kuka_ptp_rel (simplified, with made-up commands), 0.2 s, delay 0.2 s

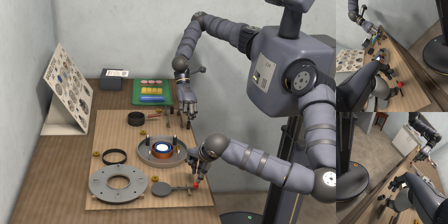R joints 92 72 -118 129 105 -42 -54, 326 -189 944, 1 1 -100, -10 100 1, 25, tips 15 27 124, 24 67 126, 7 67 125, -10 40 65, -21 38 58. L joints 26 58 -36 116 90 -70 -63, 412 202 937, 17 -3 -98, 14 99 -1, 28, tips 15 -25 125, 24 -68 125, 6 -67 125, -10 -40 66, -21 -39 59. Torso joints 756. Base. Camera 798 1145 1732, -24 -84 -48, -97 24 5

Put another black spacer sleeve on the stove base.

R: PTP_REL {A1 0.14, A2 0.25, A3 -0.17, A4 0.46, A5 -0.88, A6 -0.02, A7 0.81}
R: GRIP(25.7)
R: SET_little({little_x -0.5, little_y 0.3, little_z 1.1})
L: PTP_REL {A1 -0.06, A2 0.09, A3 0.03, A4 0.22, A5 -0.05, A6 0.06, A7 0.13}
L: GRIP(27.2)
